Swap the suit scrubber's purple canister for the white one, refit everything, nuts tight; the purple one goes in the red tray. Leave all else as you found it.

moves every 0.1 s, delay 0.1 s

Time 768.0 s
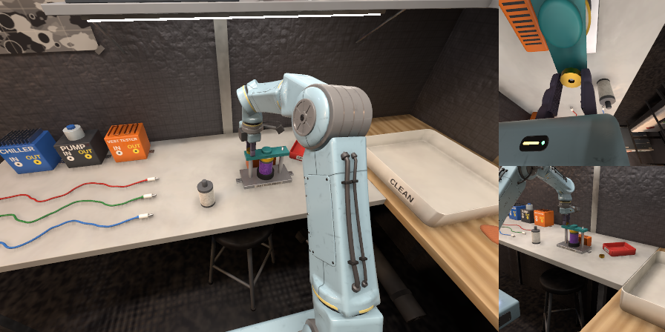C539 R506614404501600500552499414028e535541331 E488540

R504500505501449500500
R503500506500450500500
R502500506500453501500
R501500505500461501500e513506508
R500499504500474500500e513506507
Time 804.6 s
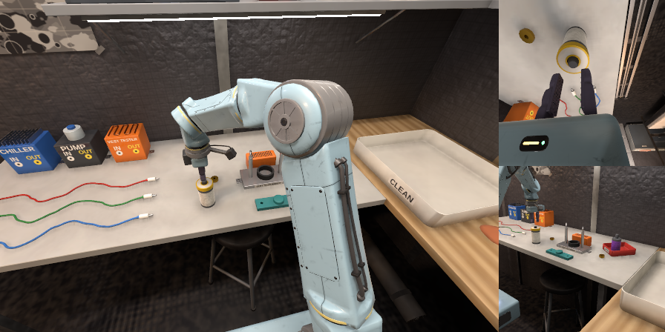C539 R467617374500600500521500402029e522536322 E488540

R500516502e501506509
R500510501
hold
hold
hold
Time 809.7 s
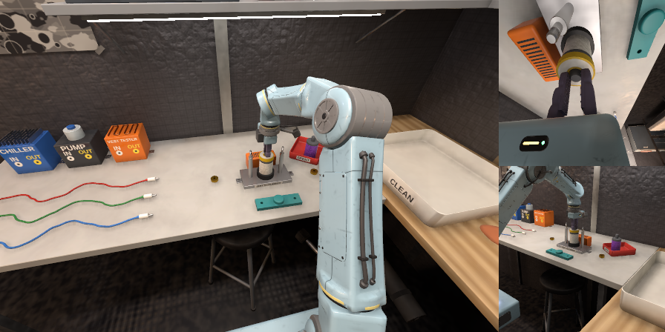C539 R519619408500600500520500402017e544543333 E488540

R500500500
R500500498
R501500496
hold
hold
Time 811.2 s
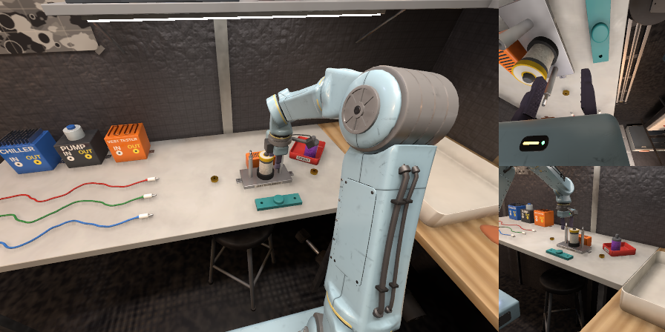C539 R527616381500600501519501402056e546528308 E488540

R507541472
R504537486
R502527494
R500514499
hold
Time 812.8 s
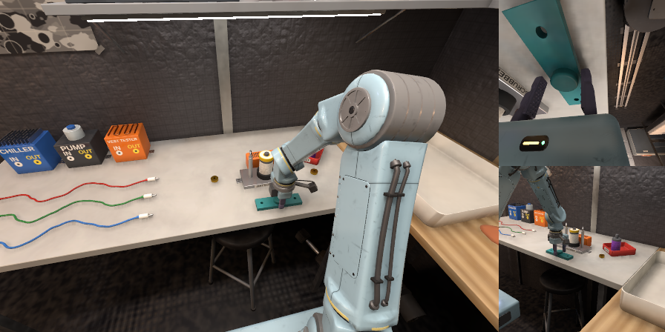C539 R529646370500600500518500402056e548533319 E488540

hold
hold
R500500501500500500460
R499500502500500500460
R499500502500500500460
hold
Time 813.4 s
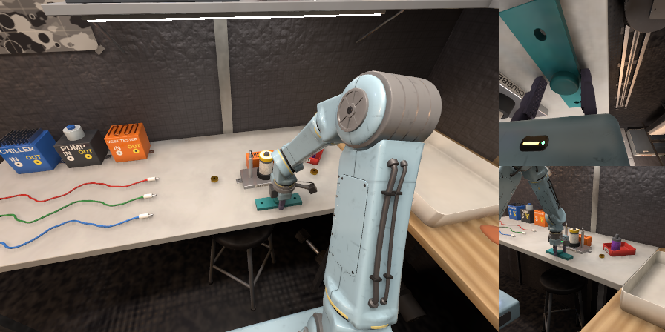C539 R529646371500600500518500402056e547534320 E488540

hold
R500498500
R500489500500500500460
R500477500500500500490
R499464502500499500490
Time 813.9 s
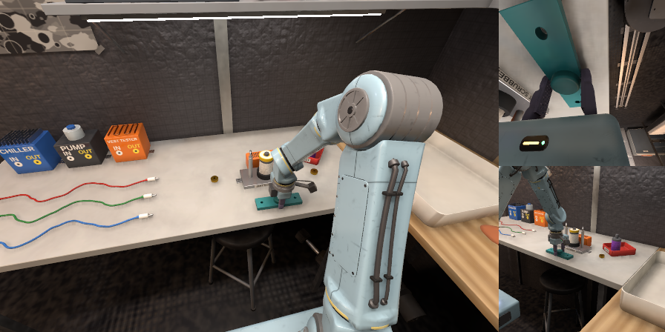C539 R529643371500600500518500402043e547532316 E488540

R498455505500499500490
R497452512
R494452521
R491458531
R489465538500499500500
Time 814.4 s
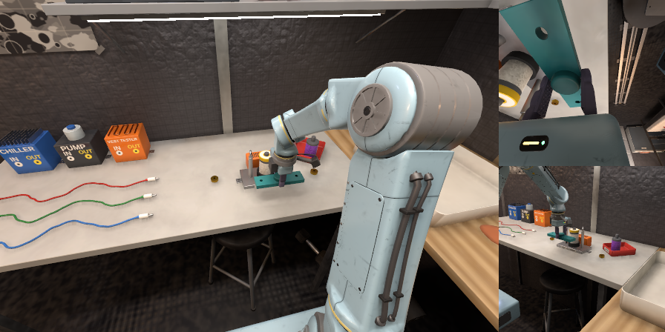C539 R527618378500600500519500402043e546528309 E488540

R488472544
R487477545
R489484540
R491492532
R494504520501499500500
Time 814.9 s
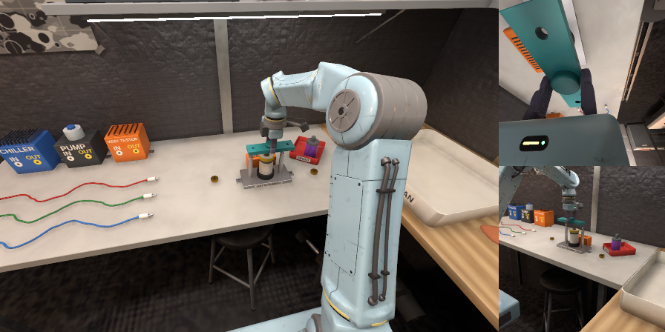C539 R521606401500600500520499402043e544537325 E488540

R497513510
R500510503
hold
hold
hold
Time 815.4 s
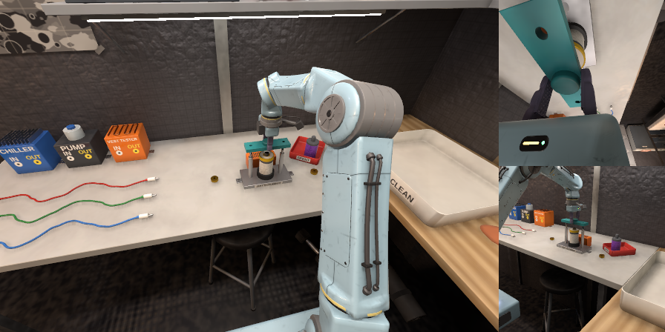C539 R520609405500600500520500402043e544539328 E488540

hold
R500501500
R499502500
R499504500500501501500
R500505500
R501505500500500500500
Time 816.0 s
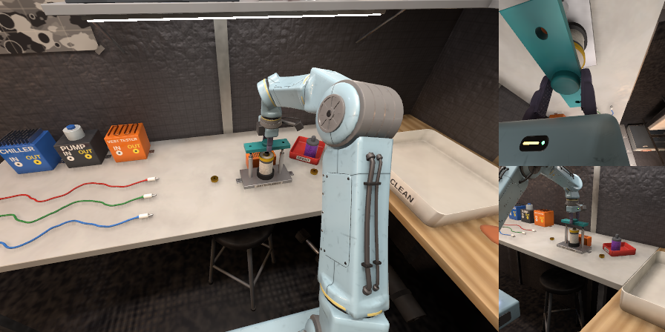C539 R519611405500600500520500402043e544539329 E488540

R500505500
R500505500e504502503
R500505500
R500505500
R499505500
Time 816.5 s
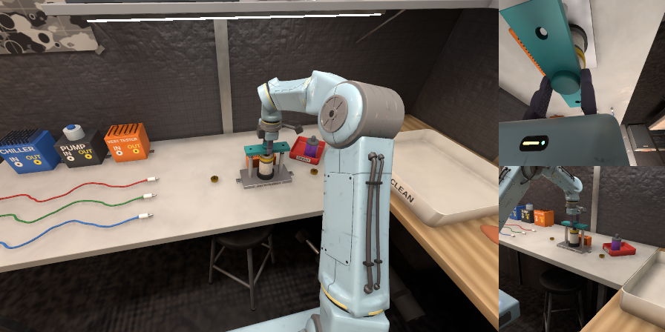C539 R520614405500600500520500402043e545540330 E488540

R500505500
R500505500
R500505500
R500505500
R500505500
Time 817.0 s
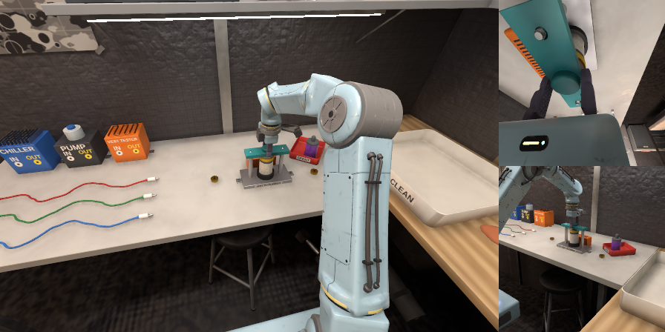C539 R519617405500600500520500402043e545541331 E488540

R500505500
hold
hold
R500500500500500500513
hold
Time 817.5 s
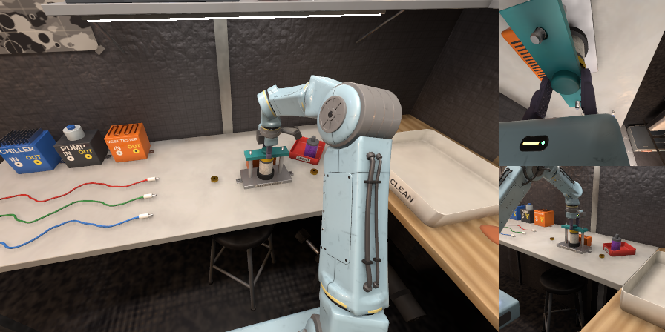C539 R519618405500600500520500402043e545541331 E488540

R501499498
R501499496
hold
hold
hold
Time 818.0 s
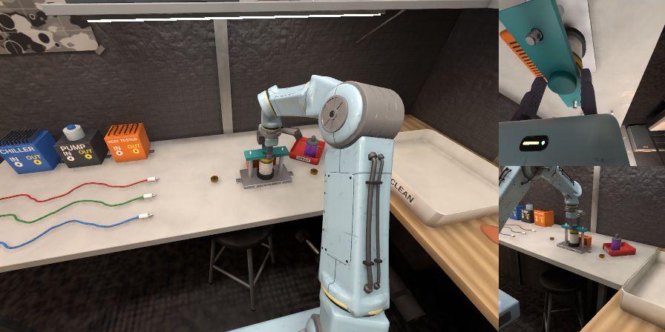C539 R520618404500600500520500402056e545540330 E488540

R500489500
R500478500500499500500
R496470499500494500500
R490471499500488500500
R478482500500482500500
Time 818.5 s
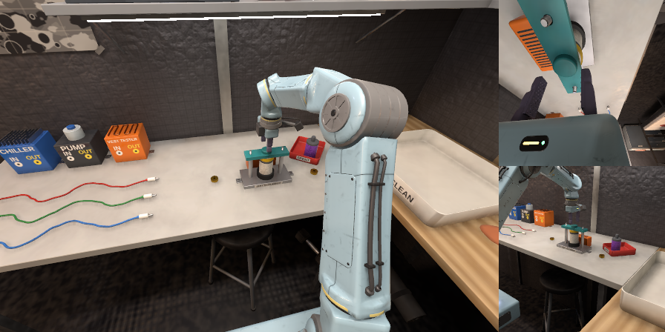C539 R518607404500600500529501404056e544538327 E488540

R467496500500479500500
R457508500499477500500
R452515500500475499500
R449518501500474500500
R450520500500474500500
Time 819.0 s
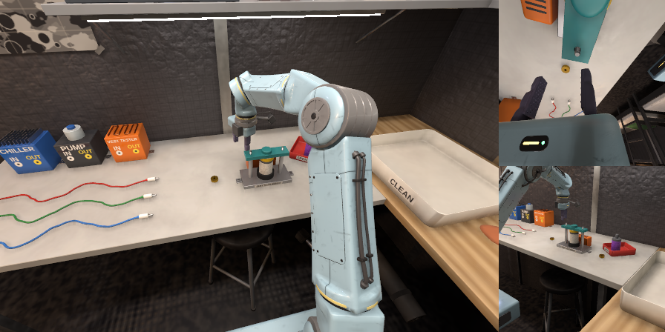C539 R494610404500600500568500427056e536544334 E488540

R453525500500474500500
R458531500500474500500
R469537500501477501500
R480541500501481501500
R491534500500486500500
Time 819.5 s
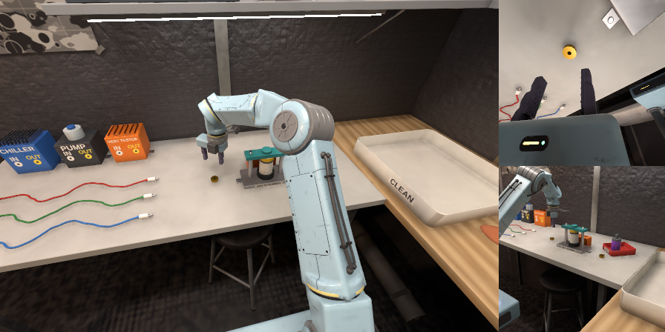C539 R474629404500600500593500464056e526554344 E488540

R496524500500491500500
R499512500
hold
R500500500
hold
R500501500500500500484
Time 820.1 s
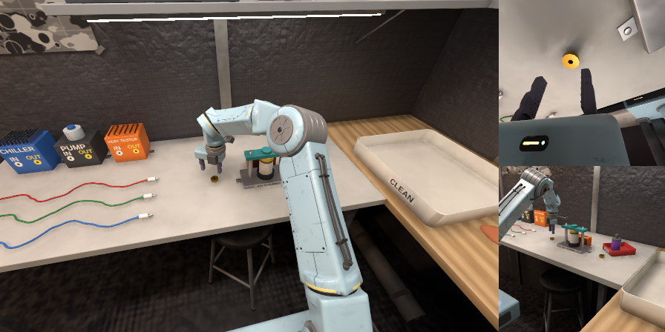C539 R473635404500600500596500472056e526557346 E488540

R500507500
R499514500
R498518500
R499519500
R499518501
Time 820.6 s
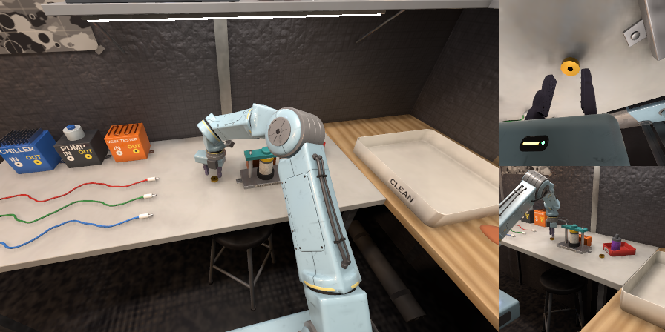C539 R473643404500600500596500472040e525560349 E488540

R499514501
R499507500
R500502500
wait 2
R499500500500500500460
R498501500
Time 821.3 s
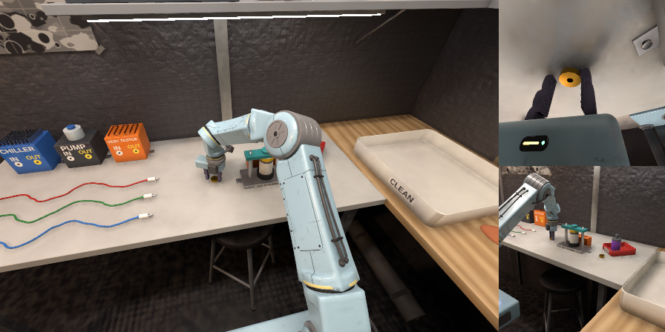C539 R472646404500600500596500472040e525562350 E488540

hold
hold
hold
R500498500
R500489500500499500500
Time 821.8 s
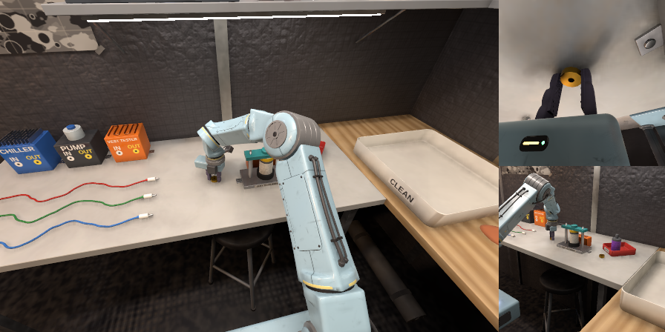C539 R472647404500600500596500472029e524562350 E488540

R500477500
R502464500500498500500
R506455500500496500500
R514450501500495500500
R522452502499494500500
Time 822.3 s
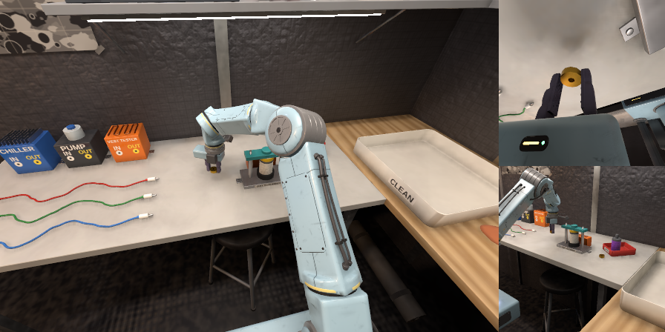C539 R474629404500600501597500477028e527554344 E488540

R532458503500494500500e522484488
R541465503500494500500
R546471504500493500500
R547476505500493500500
R541484504500494499500
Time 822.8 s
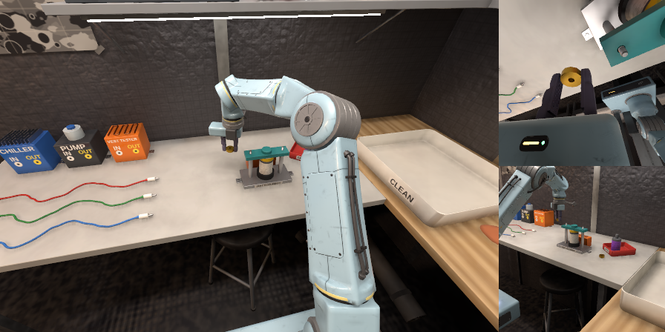C539 R494609406499600500599501489028e540546337 E488540

R533493503500496499500e520497496
R520505502500497500500
R510513501499497500500
R502510500
hold
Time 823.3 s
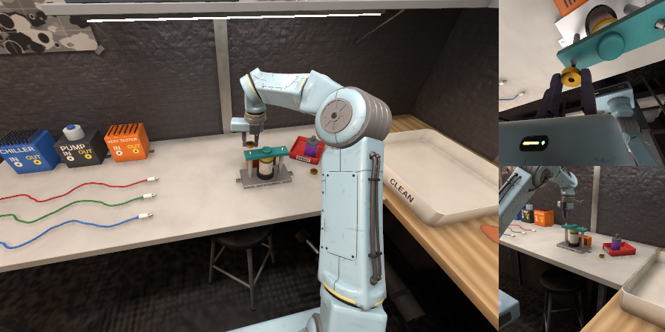C539 R507609407500600499600500496028e547546336 E488540

R501500500
hold
hold
R499501500
R500502500
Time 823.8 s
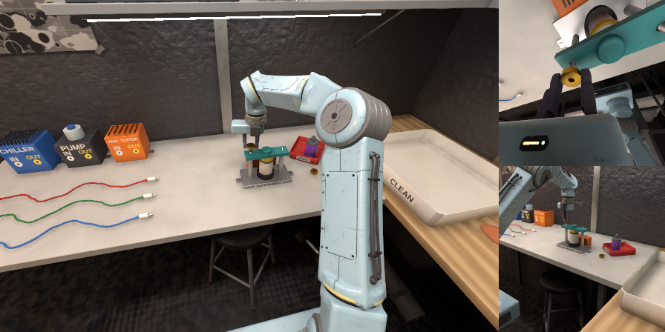C539 R507609407500600500600500496028e547546336 E488540

R500503500
R500504500
R500505500
R500504500
R500504500
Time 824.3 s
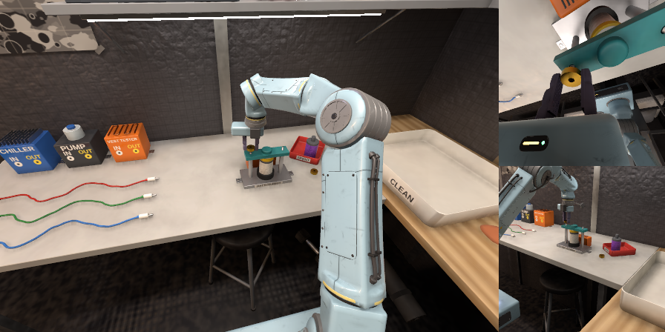C539 R507612407500600500600500496028e547546337 E488540

R500505500
R500505500
R500504500
R500502500
R500501500
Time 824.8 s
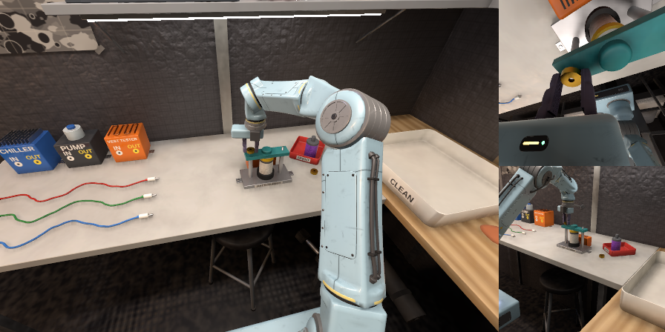C539 R507614407500600500600500496028e547546337 E488540

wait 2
R500501499500514500500
R499501497500528500500
R498501496500539500500
R497501495500547500500
R496500496500550500500
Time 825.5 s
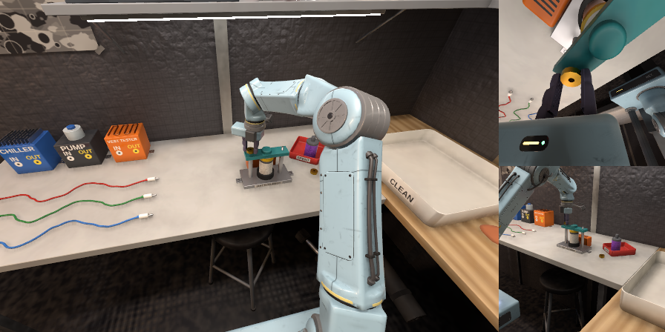C539 R507614405500600500583500444028e544544335 E488540

R495500496500551500500
R495500497500550500500
R494500499500550500500
R494500500500551500500
R494500501500551501500e490499499
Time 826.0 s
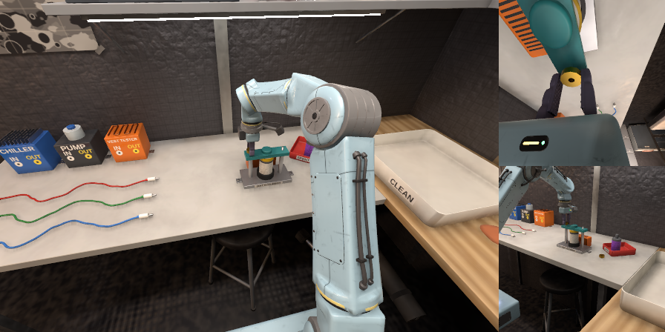C539 R504614404500600500501500400028e537541332 E488540

R494500502500552501500e490500500
R494500503499552500500
R495500504499552500500
R496500505499553500500
R497500506499555501500
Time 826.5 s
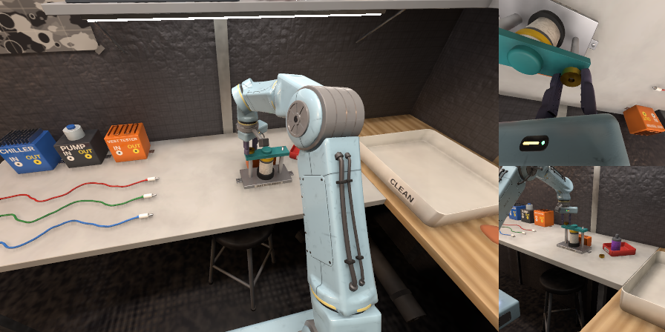C539 R501614405500600500416500446028e530542331 E488540

R498500507499555501500
R500500507499555500500
R501500507499555500500
R502500506500555500500
R504500506500555500500
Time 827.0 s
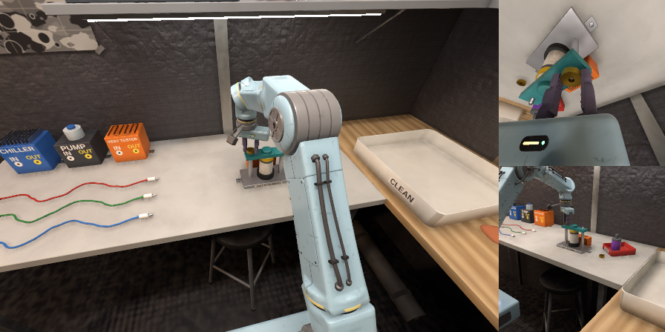C539 R500613409500600500411500546028e523544332 E488540

R505500505499556501500
R506500504499555501500
R506500502499555500500
R506500501499555500500
R507500499499555500500
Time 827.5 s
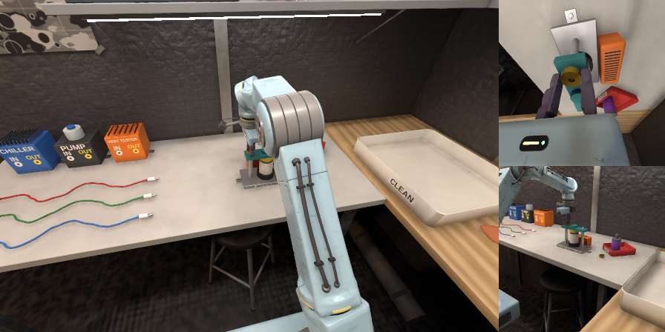C539 R503613411500600500497500600028e517545331 E488540

R506500498499555500500
R506500497498555500500e492500496
R505500496498555500500
R504500495498555500500
R503500494498555500500
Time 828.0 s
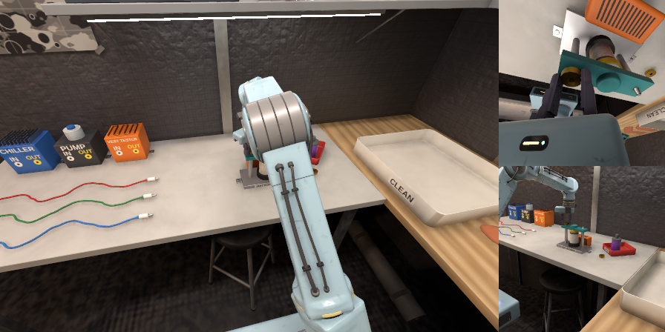C539 R507613409500600500585500553028e511545329 E488540

R501500493499555500500
R500500493499555500500
R499500494499547501500e480505494
R499501496499537501500e473510496
R499500498499522500500e480509498
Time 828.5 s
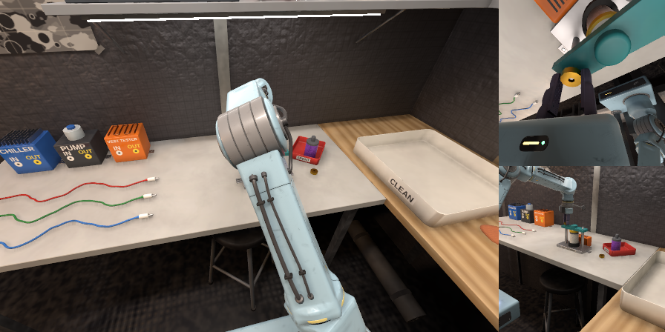C539 R507613406500600500593500464028e500548326 E488540

R499500499500508500500
hold
hold
R501501500500500500510
R502501500500497500509e496503500
R503501501500486500500e497503501
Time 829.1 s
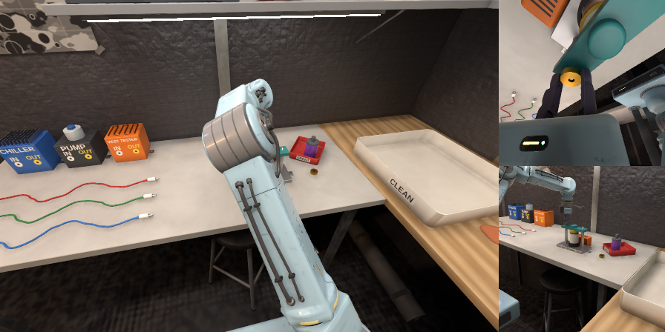C539 R507613406500600500591500458031e497549326 E488540

R503500503501473500500
R503499506501458500500
R501499508501447500500
R498500509501444500500
R497499509501442500500
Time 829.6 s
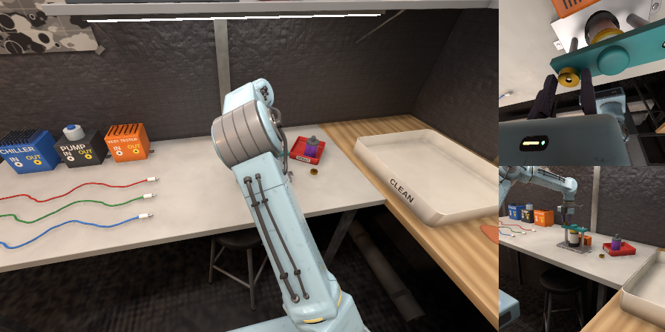C539 R508614408500600500596500528038e504547328 E488540

R495500508500442500500
R493500506500442500500
R491500504501442501500
R491499502501442501500
R492499500501443500500
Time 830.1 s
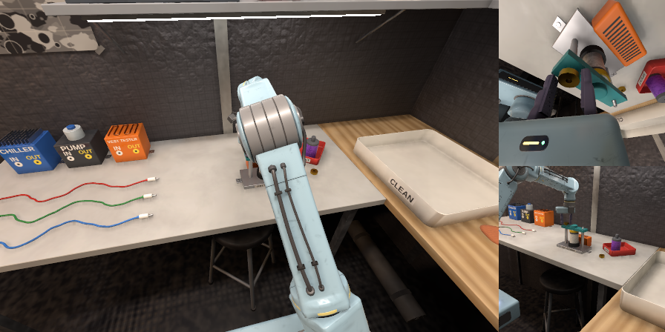C539 R504614412499600500518500598038e512546331 E488540

R491500498501443499500
R491501496500442499500
R493501495500443500500
R495500494500442500500
R496499492501443500500
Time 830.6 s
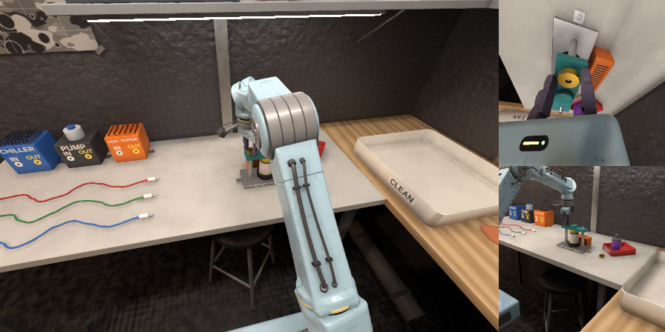C539 R500614410500600500420500561038e518545332 E488540

R497500491501443500500
R499500491501445500500
R501500492500445500500
R503500492500444500500
R505500493501446500500
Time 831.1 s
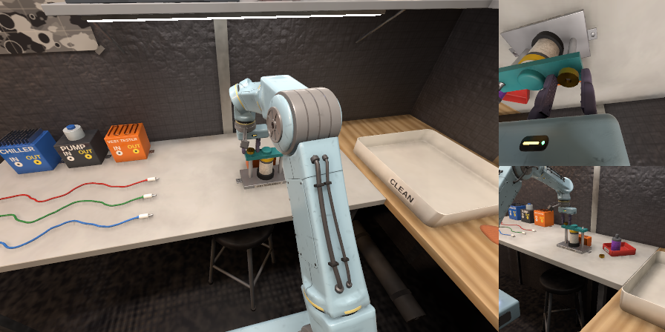C539 R499614405500600500409500459038e526541330 E488540

R506500494501447500500
R507500495500447500500
R508500497500447500500
R508500498501448500500
R508500500501449500500
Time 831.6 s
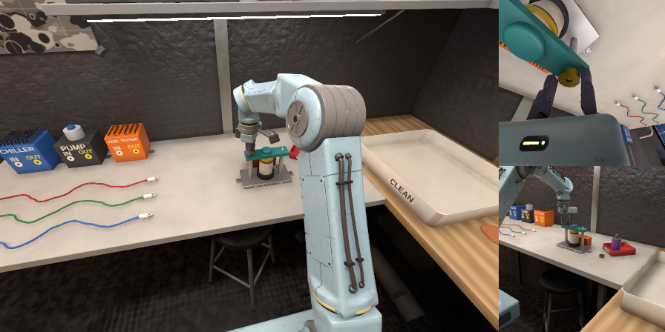C539 R503614403500600500487500401038e534540329 E488540

R508500502500449500500
R508500503500450500500
R507500504501450500500
R505500506501450500500
R504501507500450500500
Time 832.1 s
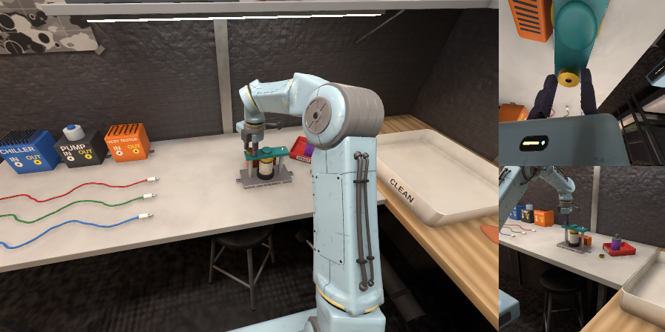C539 R507614404500600500574500433038e541542332 E488540

R503501507500454500500e514510511
R501500506500461500500e512509510
R500500505500473500500e507506507
R499500502500489500500
R499500500500498500500
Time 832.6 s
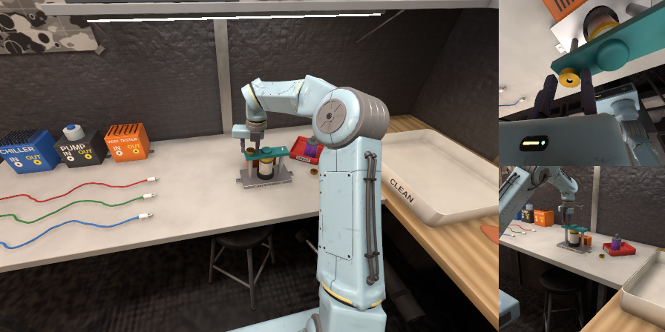C539 R508614407500600500600500496038e546545336 E488540

hold
R500500500
R500500500500500500462
R499500500
R498500500
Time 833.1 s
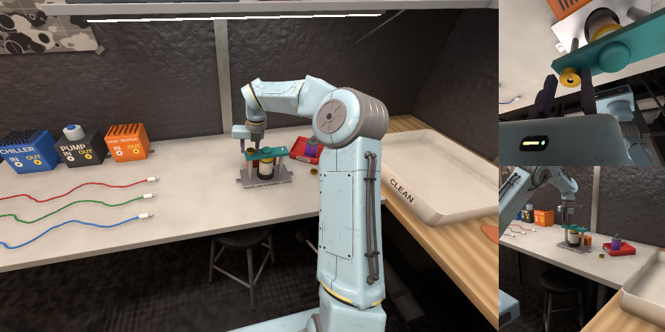C539 R507614407500600500600500496031e545545336 E488540

hold
R500500499500508500500
R500500497500521500500
R499500496500533500500
R498500495500543500500
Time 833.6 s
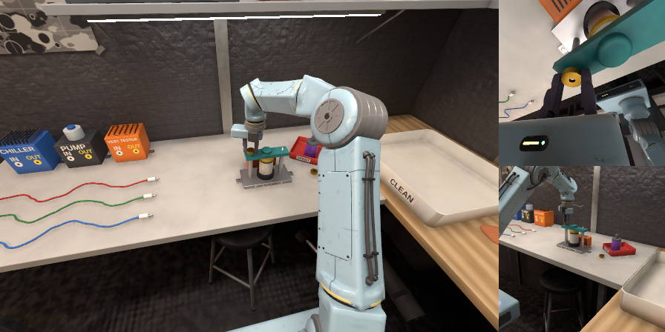C539 R507614406500600500595500468027e543544335 E488540

R497500495500548500500
R496500495499550500500
R495500496499551500500
R494500497500552500500
R494500498500552500500
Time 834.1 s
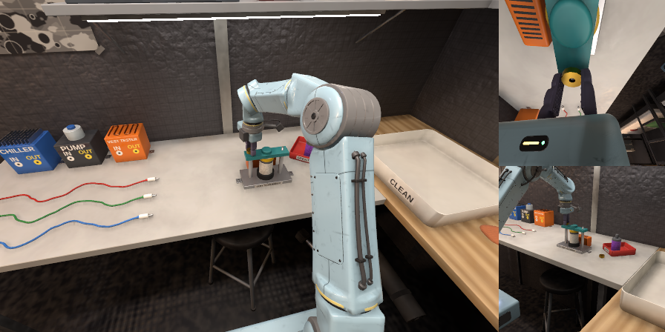C539 R505614404500600500529500404027e537541331 E488540

R493500499499552501500
R493500500499552501500
R493500502499552501500
R494500503499552500500
R495500504499552500500
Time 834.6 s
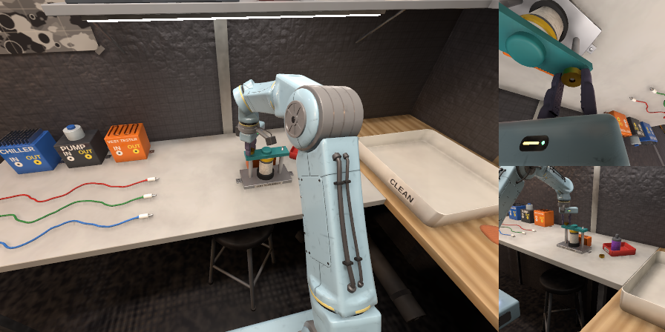C539 R501614405500600500435501424027e529541330 E488540

R495500505499555501500
R497500506499555501500
R498500506499555501500
R499500507499555501500
R501500507499555501500
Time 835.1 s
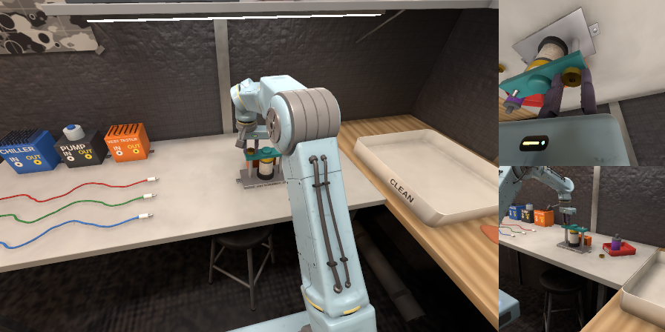C539 R500614408501600500402500519027e521543331 E488540

R502500506499555501500
R503500506499555501500
R505500505499555501500
R506500504499555500500
R506500502499555500500
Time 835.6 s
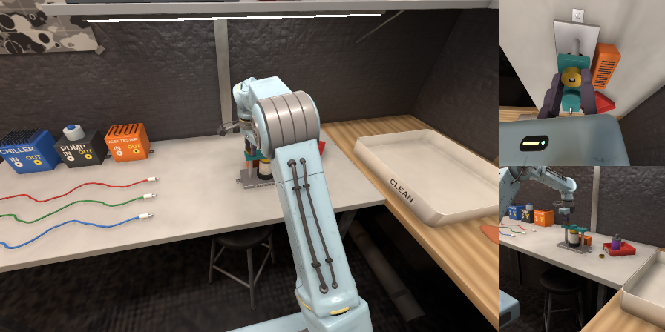C539 R502614410500600500467500594027e515545331 E488540

R507500501499556500500
R507500500499555500500
R506500498499556500500
R506500497499557500500
R505500495498557500500e490502496
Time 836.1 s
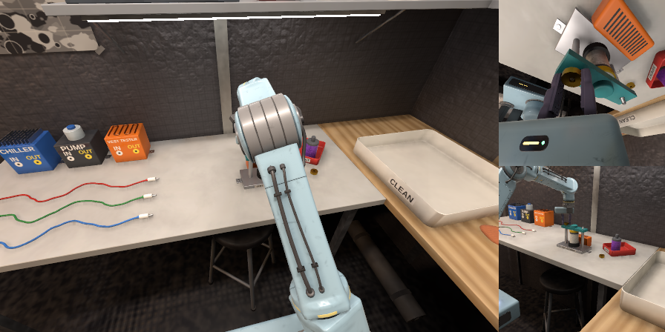C539 R506614410500600501567499574027e508546329 E488540

R504500494498558501500
R503500493499558501500
R501500493499558501500
R500500494499550501500
R500501495499539501500e476512498
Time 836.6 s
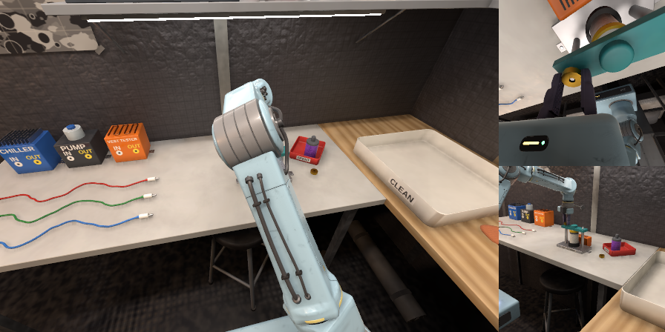C539 R507614406500600501597500477027e500548326 E488540

R500501497499523500500e478512499
R500500499499509500500
hold
hold
R502501499500500500511e498502500
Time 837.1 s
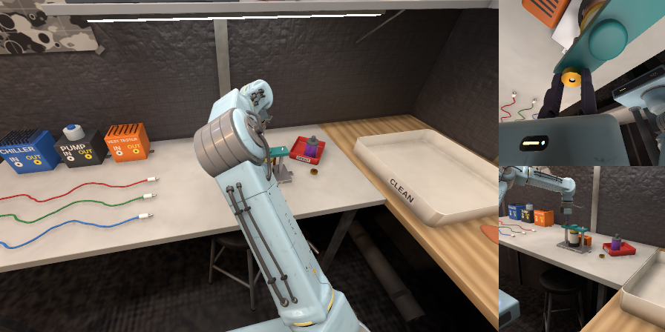C539 R507614406500600500590500457027e494551326 E488540

R503501499500498500500e495504500
R504500500500486500500e499502502
R502500503500472500500
R502500506500458500500
R501500509501448500500
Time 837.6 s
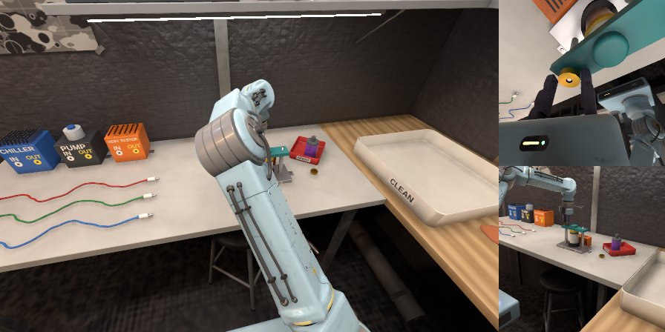C539 R508614407500600500600500496038e497550327 E488540

R498500509501443500500
R496499508501441500500
R495499507500442500500
R493500506500442500500
R491500505501442501500
